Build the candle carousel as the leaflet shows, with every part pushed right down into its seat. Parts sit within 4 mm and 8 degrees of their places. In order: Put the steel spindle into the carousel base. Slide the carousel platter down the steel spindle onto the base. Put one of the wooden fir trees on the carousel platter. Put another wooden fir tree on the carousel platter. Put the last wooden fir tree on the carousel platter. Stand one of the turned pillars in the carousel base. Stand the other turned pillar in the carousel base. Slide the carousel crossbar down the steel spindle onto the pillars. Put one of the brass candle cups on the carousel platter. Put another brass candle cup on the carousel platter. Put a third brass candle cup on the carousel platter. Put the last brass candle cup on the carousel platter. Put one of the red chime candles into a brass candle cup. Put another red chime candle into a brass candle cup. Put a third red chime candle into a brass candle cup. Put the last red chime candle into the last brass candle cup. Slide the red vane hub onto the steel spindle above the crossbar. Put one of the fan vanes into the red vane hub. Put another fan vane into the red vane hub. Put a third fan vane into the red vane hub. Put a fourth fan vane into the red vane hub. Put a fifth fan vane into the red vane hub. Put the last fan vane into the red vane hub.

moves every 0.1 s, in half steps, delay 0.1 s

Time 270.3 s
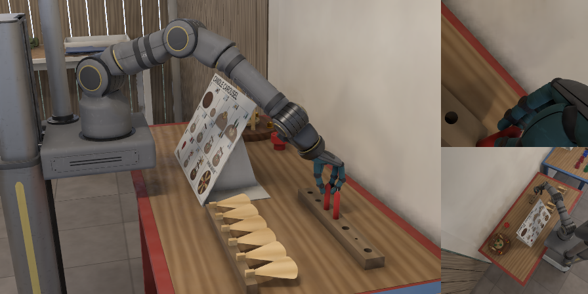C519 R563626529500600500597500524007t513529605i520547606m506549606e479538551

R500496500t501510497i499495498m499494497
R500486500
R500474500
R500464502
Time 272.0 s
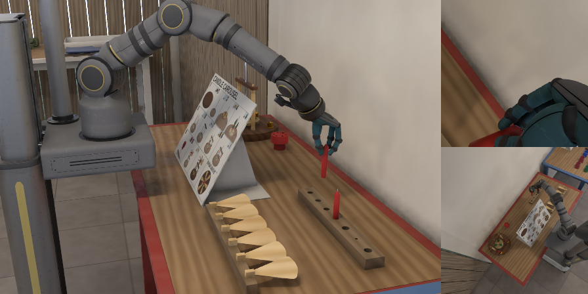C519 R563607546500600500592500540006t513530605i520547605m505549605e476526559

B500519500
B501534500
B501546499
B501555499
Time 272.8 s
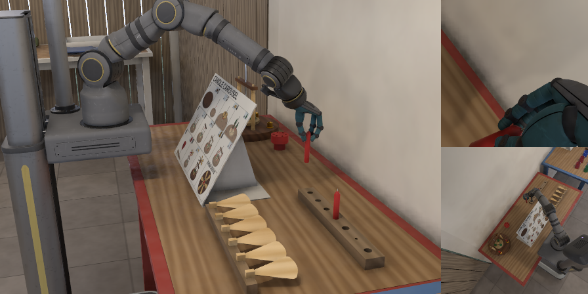C519 R555607580500600500592500539006t513529605i520547606m505549605e467526596

B501552499
B501542500
B501530500
B500516500
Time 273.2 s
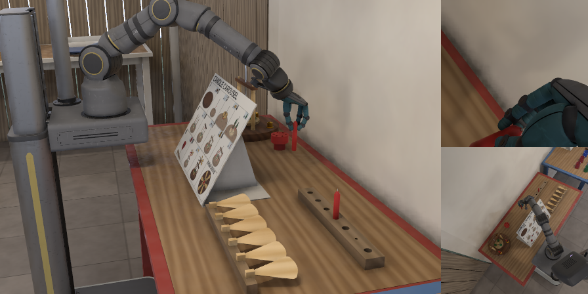C519 R551607600500600500592500539006t513529605i520547606m506549605e463526614

hold
hold
hold
hold
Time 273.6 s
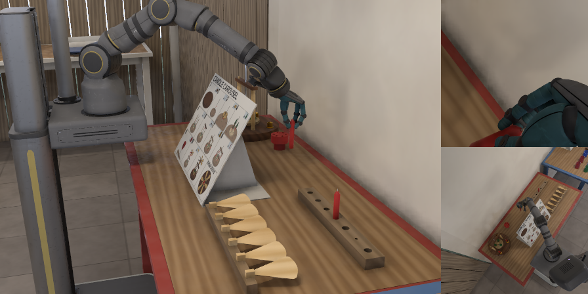C519 R550607601500600500592500539006t513529605i520547606m506549605e462526615

R500496514500496500500
R500494528500492500500
R500492559500484500500
R499492585500474500500
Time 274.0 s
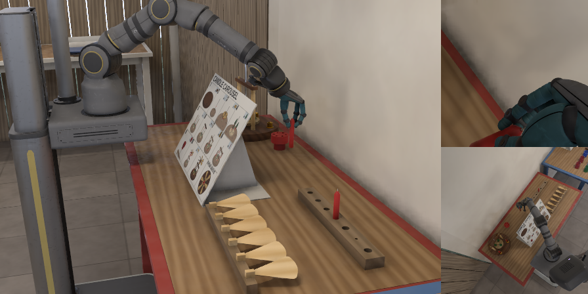C519 R550607605500600500591500542006t513529605i520547606m506549605e462525616

R498492607500466500500
R496496620500460500500
R493500626500458498500
R491502628500456498500
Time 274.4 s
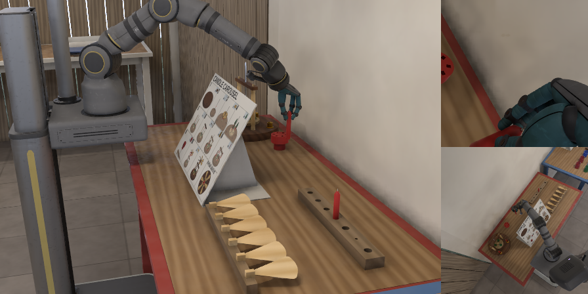C519 R550606624500600500579500561006t513529605i520547606m506549605e462524622

R491504628500456498500
R491506626500456500500
R491508626500456500500
R489510627500458498500
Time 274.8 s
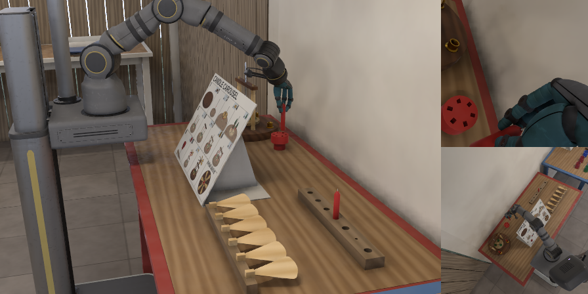C519 R548607648501600499560500580006t513529605i520547606m506549605e464526628

R489512627500458498500
R487514627500460498500
R487516625500462498500e516540556
R486518623500466498500
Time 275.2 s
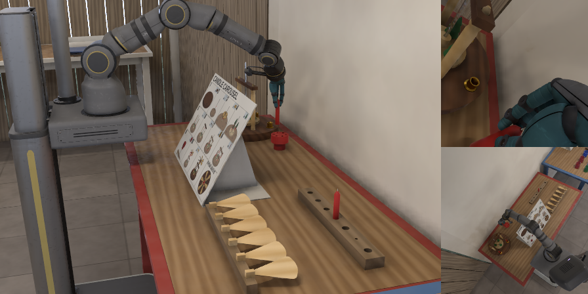C519 R546609669502600499539500592006t513529605i520547606m506549605e467531634

R488518617500470500500
R490518604500476500500
R492514578500482500500
R495512549
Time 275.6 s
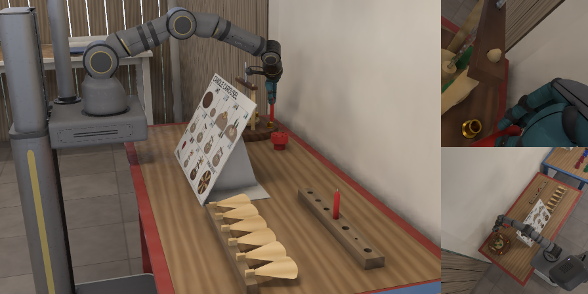C519 R543613692502600499519501598006t513529605i520547606m506549605e470542646

R497508523500494500500
hold
hold
hold
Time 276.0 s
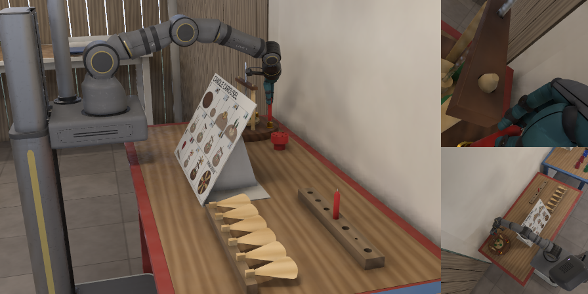C519 R543614697502600499515501599006t513529605i520547606m506549605e470545647

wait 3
R501498496
hold
R500498498
hold
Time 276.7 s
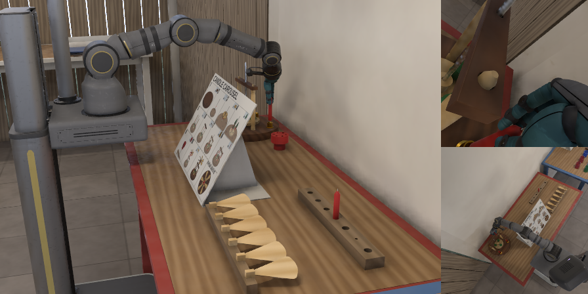C519 R543614697502600499515501599006t513529605i520547606m506549605e470544647

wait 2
R502500498
R502502498
R502506498502500502500
R502508498503500504500
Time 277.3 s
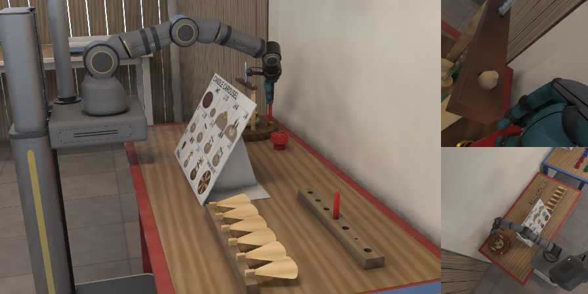C519 R543614697502600499515501599006t513529605i520547606m506549605e470545647

R500508498
R500508498
R500506498
R500508500
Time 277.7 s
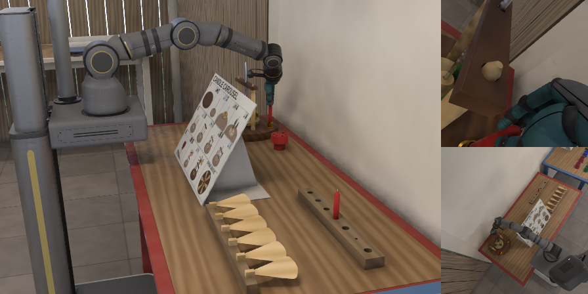C519 R543616697501600500515500599006t513529605i520547606m506549605e471547647

R500508500
R500508500
R500508498
R500510498
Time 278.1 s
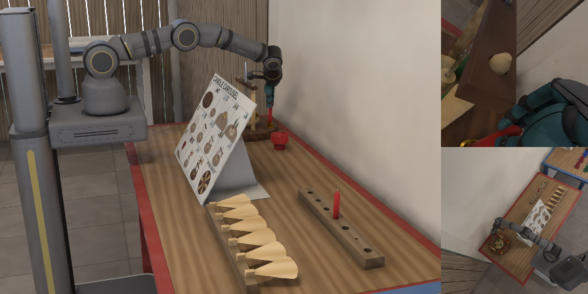C519 R543618697501600500515500599006t513529605i520547606m506549605e471548647

R500512498
R500512500
R500510500
R500508500
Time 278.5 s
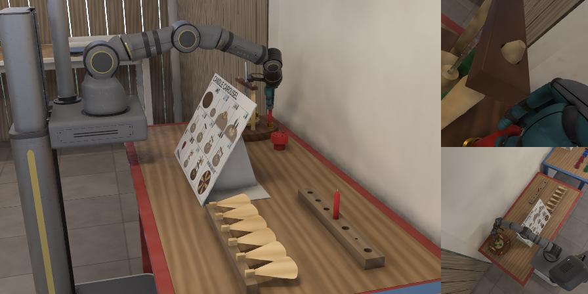C519 R543620697501600500515500599006t513529605i520547606m506549605e471550647

R500504498
hold
hold
hold
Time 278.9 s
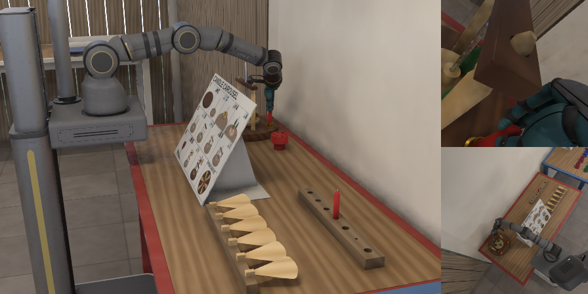C519 R543621697501600500515500599006t513529605i520547606m506549605e471550647

Rt500507498i499498499m500495498
Rt500502499i500499499m500498499
Rt500499500i500501500m500501500
Rt500499500i500501500
Rt500499500i500502500m500502500
Rt500498500i500503500m500503500
Rt500495500i500507500m500505500
Rt500496500
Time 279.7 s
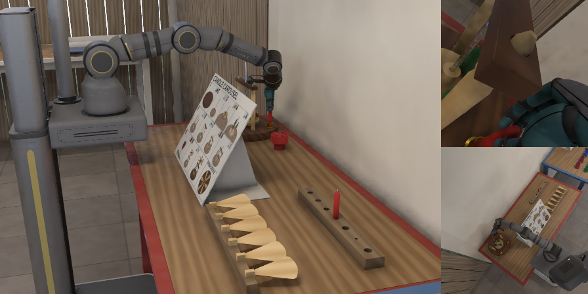C519 R543621697501600500515500599012t513527605i520550605m506552605e471550647

Rt500498500i500504500m500502500
hold
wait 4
R500488500t500496500i500504500m500504500
R500476500
